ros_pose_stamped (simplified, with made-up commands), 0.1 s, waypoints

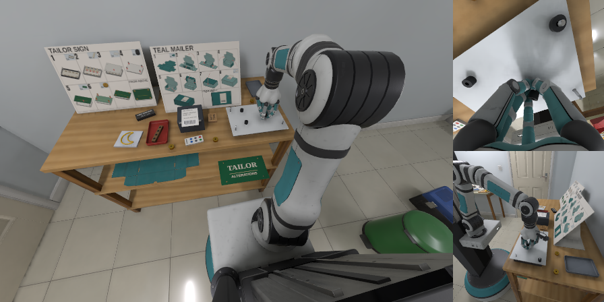R 544 -125 853, 0 0 -100, -99 -12 0, 16, tips 0 -4 146, 7 4 147, 13 18 149, -13 18 149, -7 5 149. Base. Head -11 55. Camera 12 172 1363, 56 -11 -82, -20 -98 0
pose: {position: {x: 0.5437, y: -0.1253, z: 0.8533}, orientation: {x: -0.748, y: 0.664, z: 0.001, w: 0.001}}
gripper: {position: 0.0156}
thumb: {thumb_x: 0.0000, thumb_y: -0.0037, thumb_z: 0.1463}
index: {index_x: 0.0075, index_y: 0.0044, index_z: 0.1467}
middle: {middle_x: 0.0129, middle_y: 0.0177, middle_z: 0.1489}
ring: {ring_x: -0.0131, ring_y: 0.0176, ring_z: 0.1489}
little: {little_x: -0.0066, little_y: 0.0047, little_z: 0.1491}
base: {forward: 0.0000, left: 0.0000, turn_left: 0.000}
head: {pan: -0.200, tilt: 0.964}

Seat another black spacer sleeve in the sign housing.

pose: {position: {x: 0.5436, y: -0.1257, z: 0.8524}, orientation: {x: -0.743, y: 0.669, z: -0.001, w: -0.002}}
gripper: {position: 0.0136}
thumb: {thumb_x: 0.0000, thumb_y: 0.0051, thumb_z: 0.1411}
index: {index_x: -0.0062, index_y: 0.0022, index_z: 0.1395}
middle: {middle_x: 0.0119, middle_y: 0.0158, middle_z: 0.1481}
ring: {ring_x: -0.0121, ring_y: 0.0158, ring_z: 0.1482}
little: {little_x: 0.0100, little_y: 0.0032, little_z: 0.1401}
base: {forward: 0.0003, left: -0.0007, turn_left: 0.000}
head: {pan: -0.193, tilt: 0.965}
